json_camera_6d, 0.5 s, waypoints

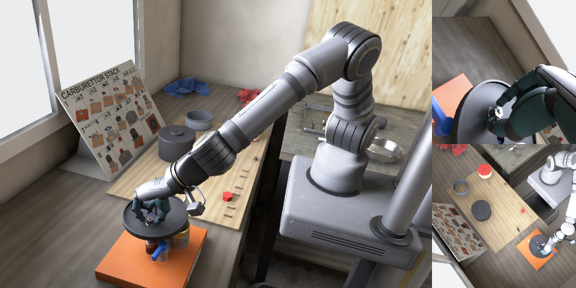R -136 154 645, -15 81 57, -98 -20 4, 10, tips 12 23 104, 14 55 105, 5 37 61. Base. Camera 1430, 9 -87 -49
{"arm": {"position": [-0.136, 0.154, 0.645], "rotation": [-0.145, 0.553, -0.820, -0.979, -0.202, 0.037], "gripper": 0.010, "thumb": [0.012, 0.023, 0.104], "index": [0.014, 0.055, 0.105], "middle": [0.005, 0.037, 0.061]}, "base": [0.000, 0.000, 0.000]}

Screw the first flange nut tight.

{"arm": {"position": [-0.136, 0.154, 0.644], "rotation": [0.089, 0.570, -0.817, -0.982, -0.089, -0.169], "gripper": 0.010, "thumb": [0.013, 0.023, 0.105], "index": [0.013, 0.055, 0.105], "middle": [0.005, 0.037, 0.062]}, "base": [0.000, 0.000, 0.000]}
